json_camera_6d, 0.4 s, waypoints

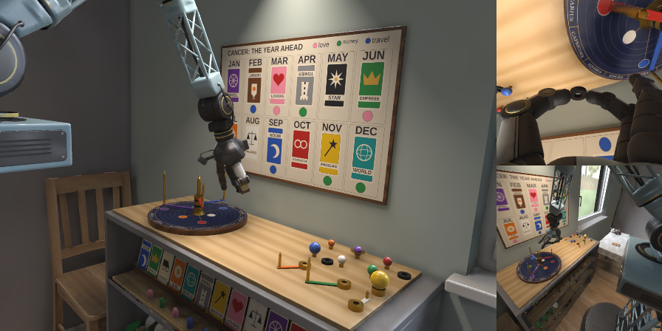R -25 78 1192, 26 91 31, -35 -21 91, 24, tips 0 -26 158, 30 96 175, 0 21 160, -30 107 171. Camera 1301, 5 -99 -16
{"arm": {"position": [-0.025, 0.078, 1.192], "rotation": [-0.901, 0.346, -0.263, -0.347, -0.209, 0.914], "gripper": 0.024, "thumb": [0.000, -0.026, 0.158], "index": [0.030, 0.096, 0.175], "middle": [0.000, 0.021, 0.160], "ring": [-0.030, 0.107, 0.171]}}

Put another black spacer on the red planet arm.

{"arm": {"position": [-0.105, 0.037, 1.241], "rotation": [-0.923, 0.336, -0.187, -0.265, -0.206, 0.942], "gripper": 0.009, "thumb": [0.000, -0.022, 0.156], "index": [0.030, 0.095, 0.176], "middle": [0.000, 0.015, 0.157], "ring": [-0.030, 0.108, 0.170]}}
